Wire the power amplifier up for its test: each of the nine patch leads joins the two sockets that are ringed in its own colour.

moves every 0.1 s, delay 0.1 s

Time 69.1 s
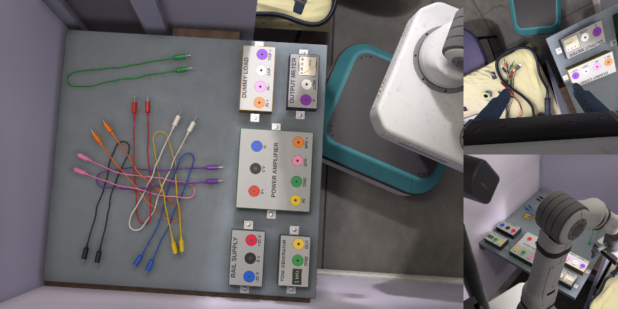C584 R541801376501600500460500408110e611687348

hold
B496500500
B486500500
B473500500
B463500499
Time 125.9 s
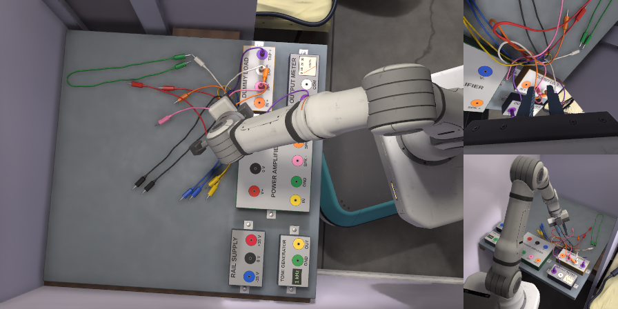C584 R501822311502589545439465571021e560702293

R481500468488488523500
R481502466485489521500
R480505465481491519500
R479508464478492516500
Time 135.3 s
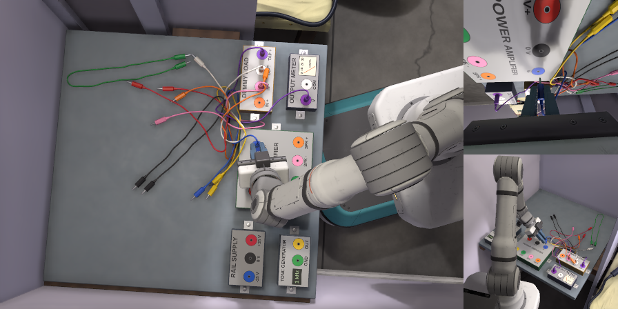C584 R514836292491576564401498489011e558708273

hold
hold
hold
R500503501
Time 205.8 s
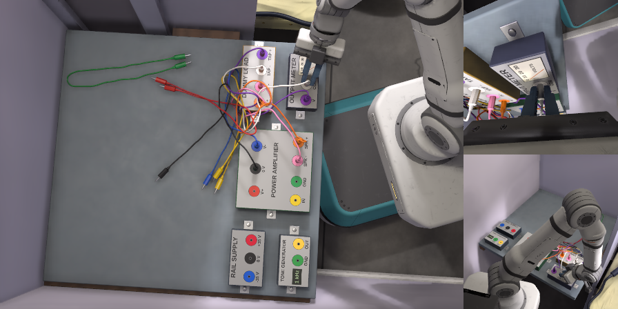C584 R546843331483576438596498472011e573709348

hold
hold
hold
R501497501
R501492505499500500500
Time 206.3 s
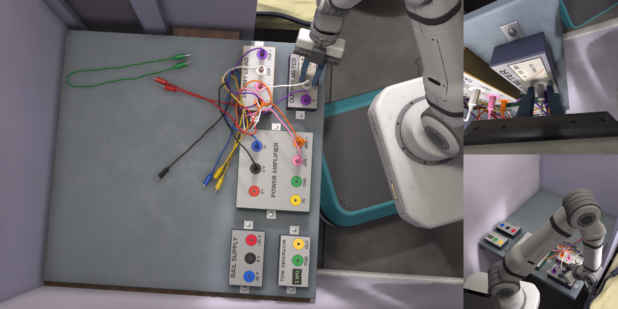C584 R546843331483576438596498472021e573709348

R502486510
R504481514
R503476514501500501500
R500470510505500504500
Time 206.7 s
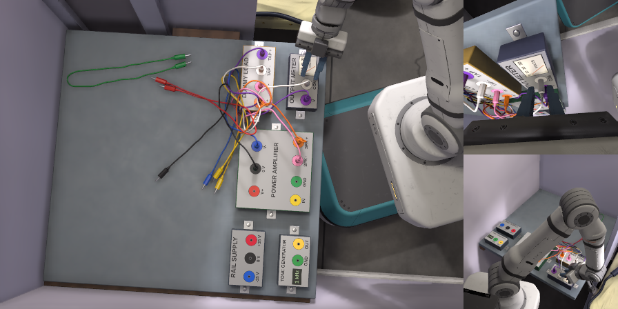C584 R547838335483576437596498472021e577706347

R494465505510498507500
R486461502515495510500
R478462502518491511500
R473468501520488511500
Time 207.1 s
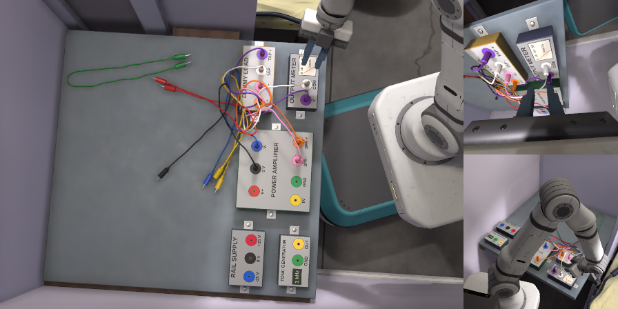C584 R544823338478582447597511476021e588695332

R471475500521487511500
R470481499522486511500
R468485498522486510500
R466488498522486510500
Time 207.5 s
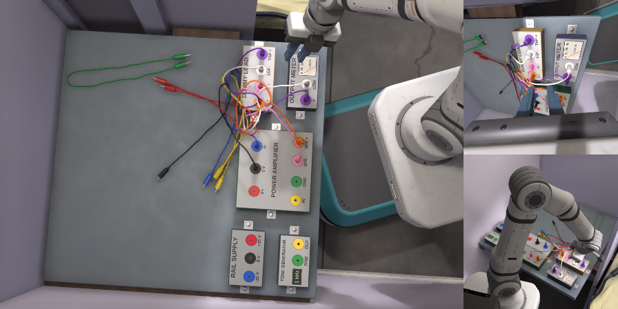C584 R532812338471591470595530502021e596689316

R465490498521486510500
R464493497521485510500
R462496496522485510500
R460499496522486510500
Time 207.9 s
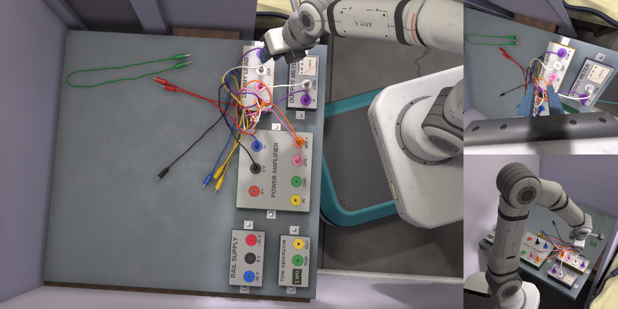C584 R517808337462592492586538533021e597688310

R459501496522486510500
R458504495522486509500
R456508494523486509500
R454512493523486509500
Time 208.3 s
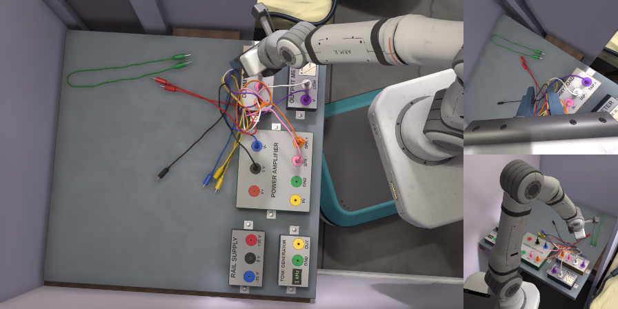C584 R500809336449585512571534562021e589690308

R454517493522487508500
R455522493521488508500
R457529493520489507500
R462536494517491505500
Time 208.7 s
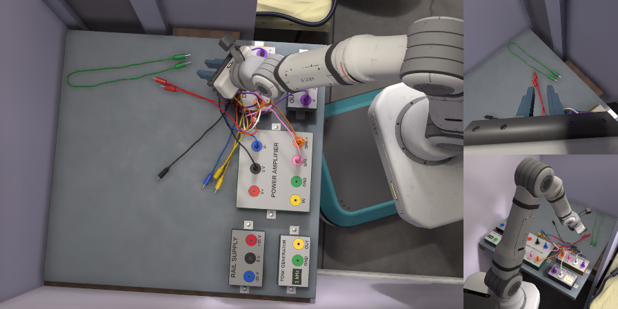C584 R480815333435572526553517583021e570697308

R469539496513493503500
R479538498508495500500
R488534499504497498500
R495527500501499498500
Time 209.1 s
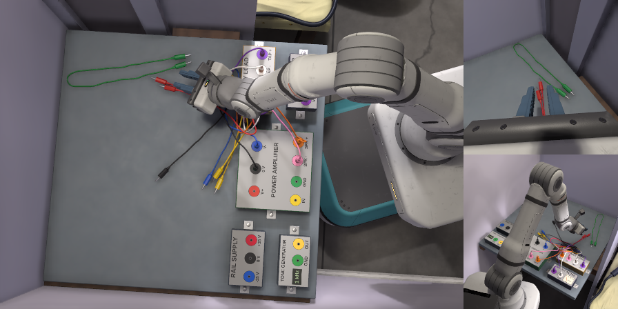C584 R467831330429563532542502591021e550710307

R499519500500500498500
R500509500
hold
hold
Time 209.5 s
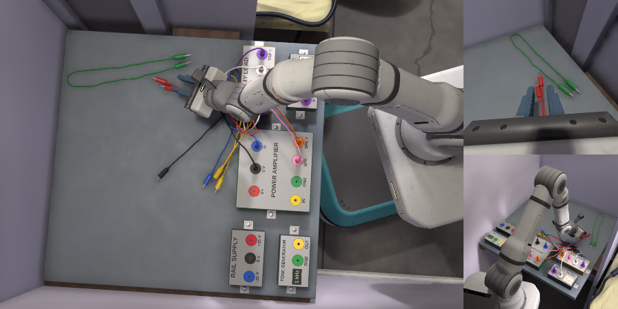C584 R465839330430564532541500591021e543716307

R491502505500501500497
R481506510
R475512512499502500500
R475516512499504500500
